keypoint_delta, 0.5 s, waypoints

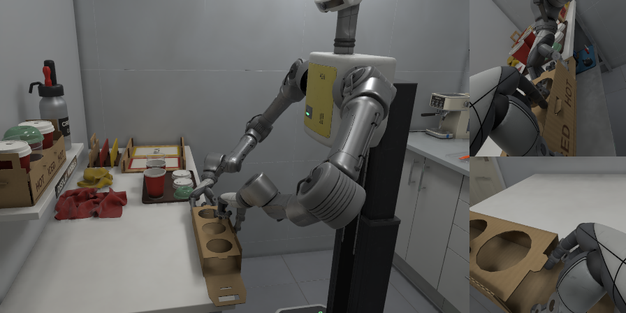R -87 638 1217, 34 75 -56, -89 6 -46, 34, tips 13 15 134, 19 83 135, 6 47 80, -11 35 73. L -7 589 1081, -18 97 13, 58 21 -79, 47, tips 12 -8 134, 16 -95 135, 6 -47 81, -11 -36 72. Base. Camera 1505, 1 31 95, 100 -2 0

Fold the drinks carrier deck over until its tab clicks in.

R501509499506501505499503501t500501500i497502500m500499501r500500500 L507502510508499502487500483t500500500i500501500m500501499r500500500 B500500500
